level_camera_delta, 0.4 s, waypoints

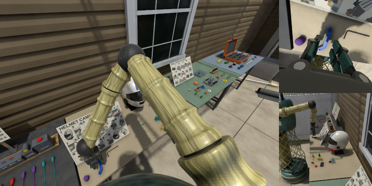R -269 789 251, 0 100 1, 85 0 52, 37. Base. Head -15 40. Camera 1684, 0 64 77, 100 0 0

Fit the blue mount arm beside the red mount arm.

R501562505500500499500 B500500500
